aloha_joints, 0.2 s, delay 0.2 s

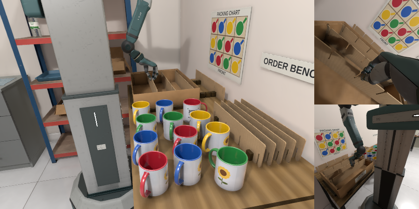R joints 93 86 121 -67 3, 58 -340 118, 3 -5 -100, -9 -99 5, 0, tips 14 41 124, 21 52 126, 3 53 124. Torso joints 963. Base. Camera -1060 -148 442, 90 -18 -41, -21 -98 -5
[1.626, 1.502, 2.106, -1.165, 0.048, 0.00, 0.014, 0.041, 0.124, 0.021, 0.052, 0.126, 0.003, 0.053, 0.124, 0.963, 0.000, 0.000, 0.000]

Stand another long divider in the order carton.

[1.627, 1.572, 2.030, -1.159, 0.048, 0.00, 0.020, 0.078, 0.104, 0.019, 0.024, 0.110, 0.005, 0.042, 0.119, 0.963, 0.000, 0.000, 0.000]
